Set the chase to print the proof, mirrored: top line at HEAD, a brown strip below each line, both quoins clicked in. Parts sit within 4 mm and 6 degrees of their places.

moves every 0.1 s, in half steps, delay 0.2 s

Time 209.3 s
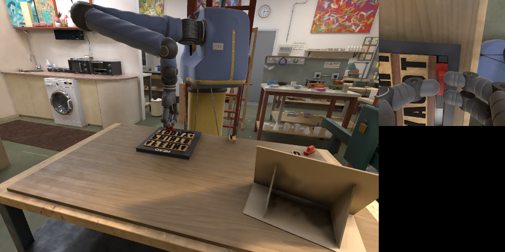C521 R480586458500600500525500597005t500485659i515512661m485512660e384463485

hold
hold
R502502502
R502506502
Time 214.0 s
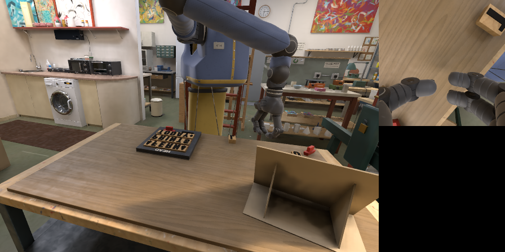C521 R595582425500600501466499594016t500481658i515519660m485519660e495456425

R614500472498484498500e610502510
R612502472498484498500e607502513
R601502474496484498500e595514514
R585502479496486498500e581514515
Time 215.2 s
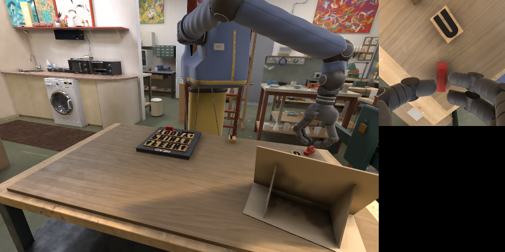C521 R633585414500600500449500586016t500481658i515519660m485519660e533458429

R502512504
R500508502t500505500i500496500m500496500
R500506502i500495500m500495500
Rt500505500i500495500
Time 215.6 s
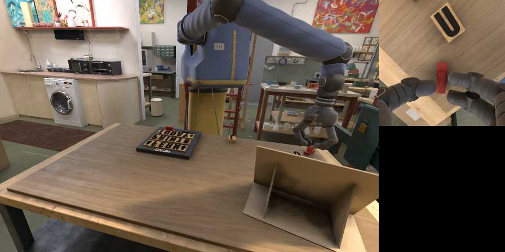C521 R633587415500600500447500585014t500481658i515518660m485518660e533460429

R502500502t500503500i500495500m500495500
Rt500503500i500495500m500495500
Rt500499500i500499500m500500499
Rt500502498i500498499m500499499
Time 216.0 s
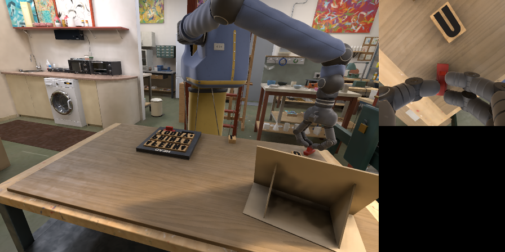C521 R633588415500600500447500585005t500485659i515513661m485513660e533460429

Ri500499498
R502498502t500503498i500497499m500497499
Rt500504498
hold
Ri500496499
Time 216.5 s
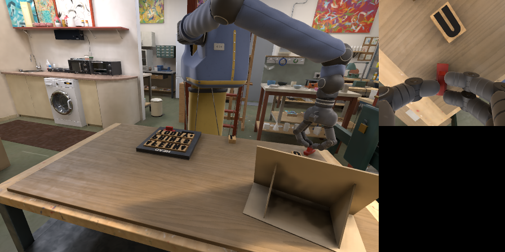C521 R633588414500600500447500585005t500485659i515513660m485513660e533460429

R500496502
R498492504t500506497i500496498m500496498
R487478507500502500500
R469464511500506500500t500507496i500495497m500495498
R435456521500512500500
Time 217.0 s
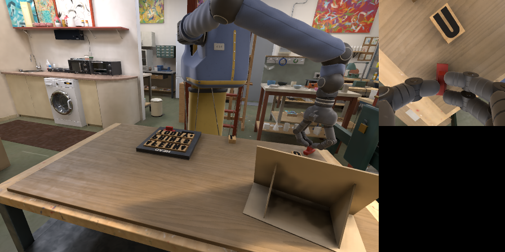C521 R632586415500600500448500585005t500485659i515513660m485513660e532459429

R404458530500518500500
R388470532500520500500t500508495i500493497m500493497
R384486534502520500500e388494490
R386494536502520502500t500509494i500493496e390498494
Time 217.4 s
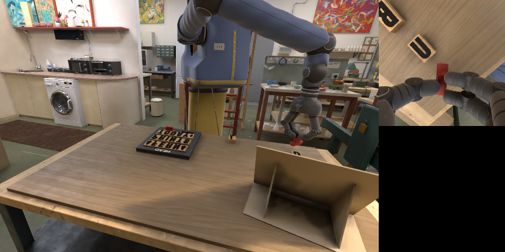C521 R613578420501600499458502591005t500485659i515512660m485513660e511454426

R388496536502520502500e393498501
R386498536502522502500
R384496536502522502500
R386494534502520502500
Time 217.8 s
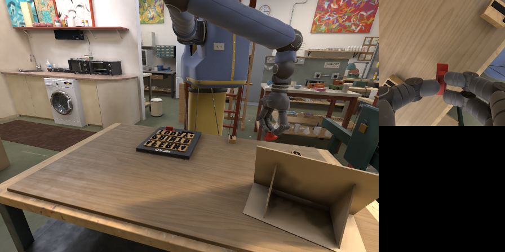C521 R587577428501600499474501596005t500485659i515512661m485512660e486453426

R384496534502520502500e385500520
R386496534502520502500e389500525
R386496534502520502500e382504532
R386498536502522502500e385506538
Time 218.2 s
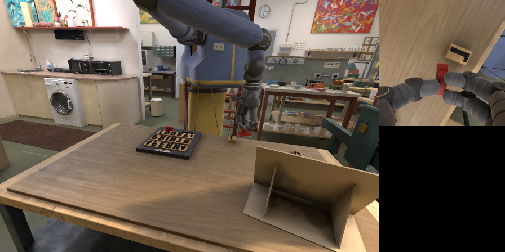C521 R561576435501600499489501599005t500485659i515512660m485512660e460453431

R386498536502522502500e381506546
R386496534502520500500e382506554
R386498534502520500500e381508562
R388498534500520502500e384512566
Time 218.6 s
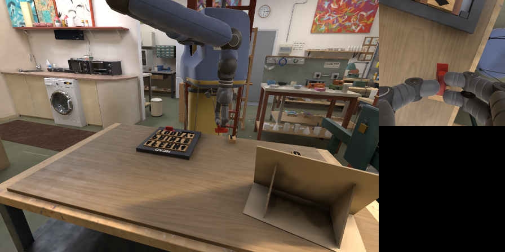C521 R535577442501600500505500600005t500485659i515512660m485512660e434454441

R390500535500520502500e390512573
R400504532502518502500
R415510527502516502500
R446512518500510502500
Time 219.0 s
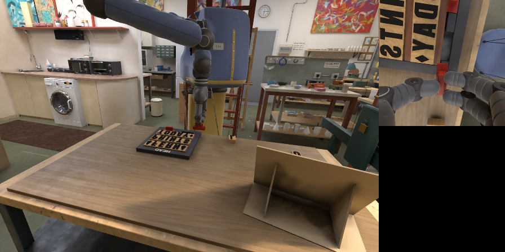C521 R511577449501600500520500598005t500485659i515512660m485512660e410456457

R473510509500506502500
R492506503
hold
hold
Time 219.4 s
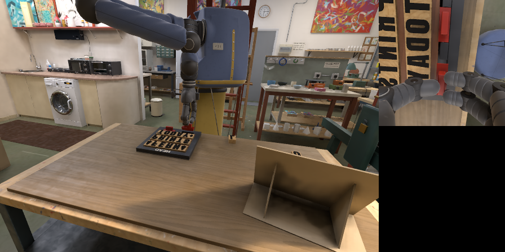C521 R503580451500600500525500597005t500485659i515512660m485512660e403459463

hold
R504502504
R506508505500498502500
R504510502
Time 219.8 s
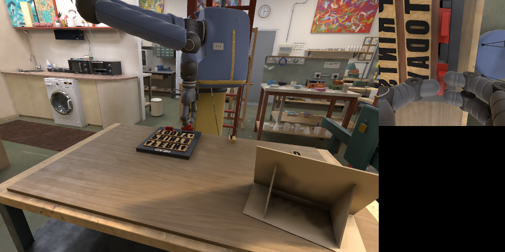C521 R503580452500600500525500597005t500485659i515512660m485512660e403459463

R504510502500500500500
R502510504
R500508504
R502508502
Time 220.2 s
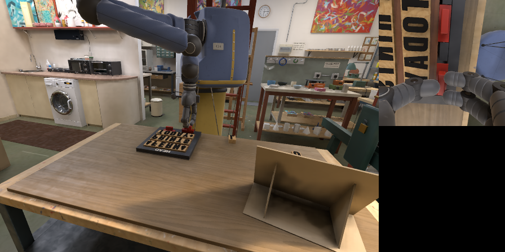C521 R503583452499600500525500597005t500485659i515512660m485512660e404460462

R502508500
R502508500
R502506502
hold
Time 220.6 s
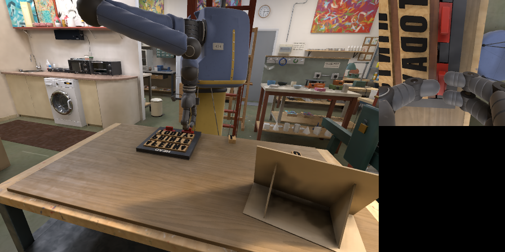C521 R503586451499600500525500597005t500485659i515512660m485512660e404462461

hold
hold
R502502502
R502506502
R502508502e498500502
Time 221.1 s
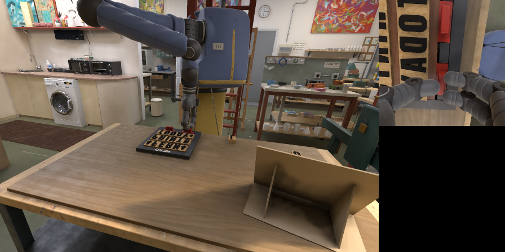C521 R503587452499600500525500597005t500485659i515512660m485512660e404462461

R502510502
hold
hold
hold
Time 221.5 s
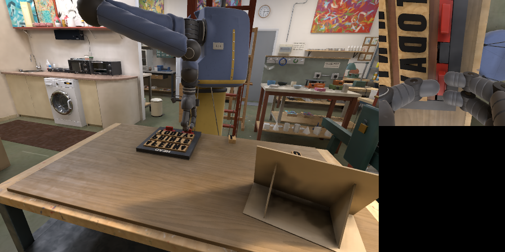C521 R503587452500600500525500597005t500485658i515512660m485512660e404462461

R502502502
R502498502
R502496502
R504494502
hold
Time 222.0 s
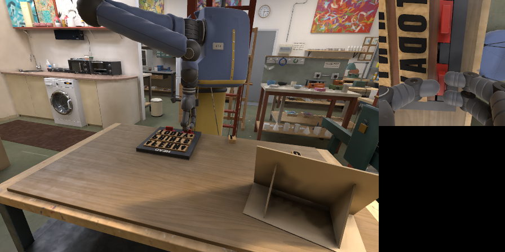C521 R503587452500600500525500597005t500485658i515512660m485512660e404462461

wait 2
R504496502t500505497i500497498m500496498
R504498502t500500499i500501500m500500499
Rt500498500i500502500m500502500
Rt500497500i500503500m500503500
Rt500497500i500504500m500504500
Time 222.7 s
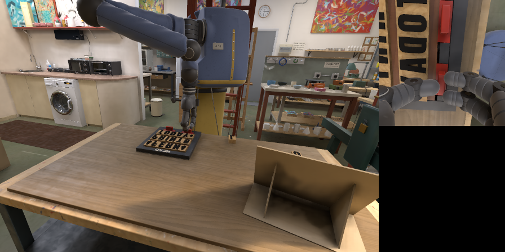C521 R503587452500600500525500597006t500485658i515513660m485513660e405462461

Rm500503500
hold
hold
R500482502
R502466502
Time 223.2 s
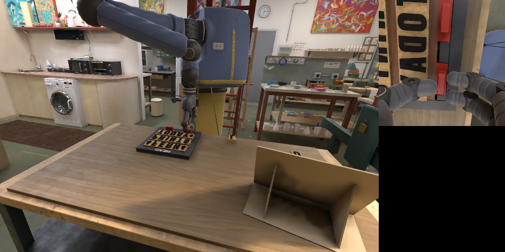C521 R503587452499600500525500597012t500482658i515517660m485516660e405462461

R504460502
R502460502t500496500i500504500m500504500
R502462504t500488500i500512500m500512500
R502460502t500484500i500517500m500517500
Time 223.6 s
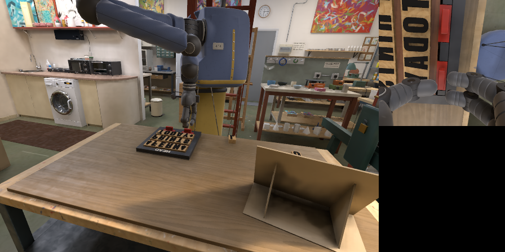C521 R503581451500600500525500597013t500482658i515517660m485517660e403458463

R502456500500500500500i500513500e489478513
R502454502t500493500e491474513
R502452502e491464513
R504450502e495454512
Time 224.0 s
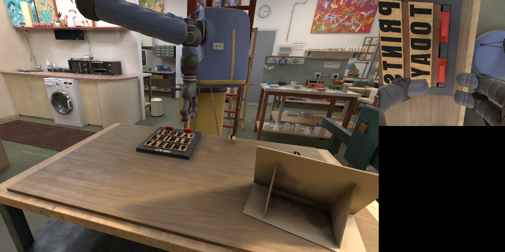C521 R503572451500600500525500597044t500466658i515533660m485533660e402453464

R504450502e495462512
R504452502e491474513
R502456502e486482515
R502462502e491472513
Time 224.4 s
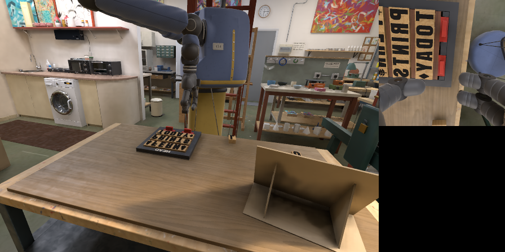C521 R503561452500600500525500597048t500464658i515534660m485534660e402444466

R502474502e497468510
R502486502e497478508
R504494502500500500500e493492507
R502496502
